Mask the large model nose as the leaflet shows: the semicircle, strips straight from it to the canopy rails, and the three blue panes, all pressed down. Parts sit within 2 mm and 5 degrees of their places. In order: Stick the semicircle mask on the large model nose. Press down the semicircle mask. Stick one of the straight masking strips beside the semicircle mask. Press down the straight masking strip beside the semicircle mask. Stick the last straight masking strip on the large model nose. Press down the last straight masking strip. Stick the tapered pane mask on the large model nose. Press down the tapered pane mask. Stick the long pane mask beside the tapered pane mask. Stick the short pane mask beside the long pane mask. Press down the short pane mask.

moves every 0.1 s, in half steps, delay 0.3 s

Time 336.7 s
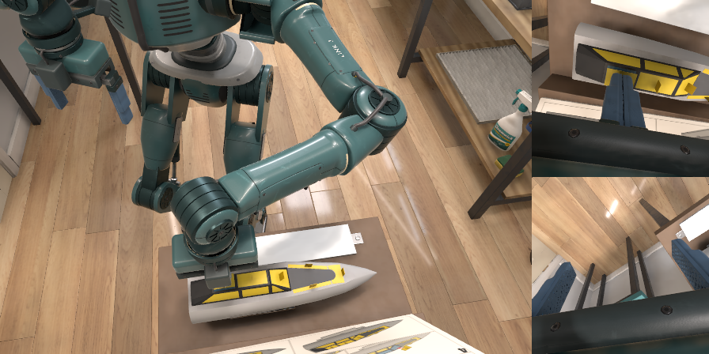C554 R427618366499600499596500472110e357579390 L479654309500600500599500515000e537613356

L500510500
L500508498
L500506500
L500506500500500500515
L500502500
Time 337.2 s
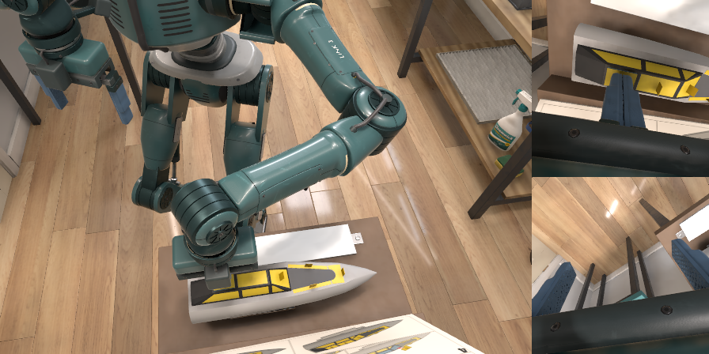C554 R427618366499600499596500472110e357579390 L479656309500600500599500515000e537614356

hold
L500498500
hold
hold
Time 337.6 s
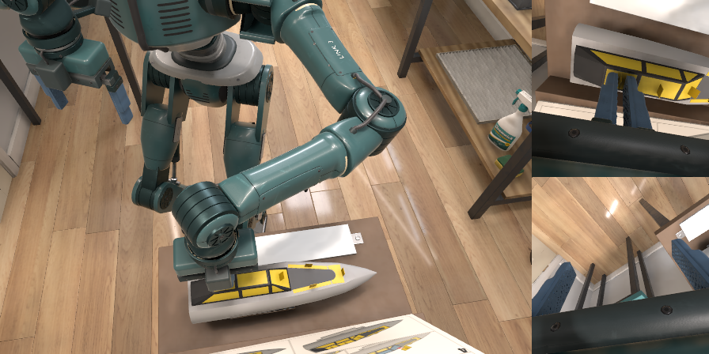C554 R427618366499600499596500472110e357579390 L479657309500600500599500515015e537614356

L500502500
L500506500
L500508500
L500508500
L500506500
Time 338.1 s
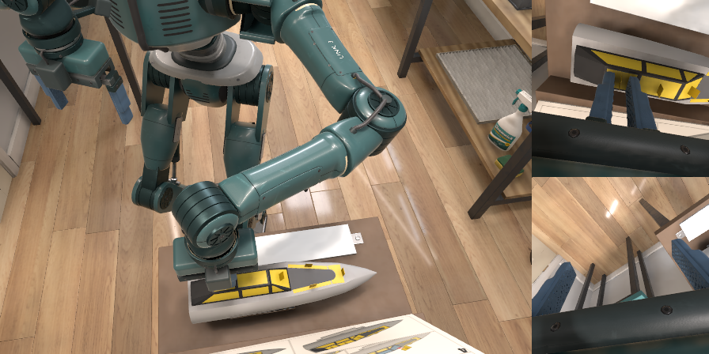C554 R427618366499600499596500472110e357579390 L479657309500600500599500515015e537614356

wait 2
L500488500
L500470500
L500450502
L498440510
